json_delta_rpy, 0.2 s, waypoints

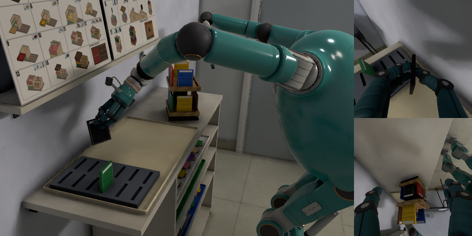R 619 -221 174, -14 55 -82, -97 -23 1, 126, tips 0 -75 146, 12 74 147, -12 74 147. L 587 515 142, 31 70 -64, 88 -47 -9, 3, tips 0 10 145, 12 -10 146, -12 -10 146. Base. Camera -140 1273 611, 46 -79 -40, -86 -51 3

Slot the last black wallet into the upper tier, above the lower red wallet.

{"right": {"position": {"x": 0.3, "y": -0.1, "z": -0.6}, "rotation": {"roll": -0.1, "pitch": -0.1, "yaw": 0.0}}, "left": {"position": {"x": 6.7, "y": -57.2, "z": 22.5}, "rotation": {"roll": -5.9, "pitch": -3.8, "yaw": -10.8}, "grip": 0.00, "thumb": {"thumb_x": 0.0, "thumb_y": -13.7, "thumb_z": -6.2}, "index": {"index_x": 0.0, "index_y": 10.9, "index_z": -4.8}, "middle": {"middle_x": 0.0, "middle_y": 10.9, "middle_z": -4.8}}, "base": {"forward": -0.1, "left": 0.1, "turn_left": 0.0}}
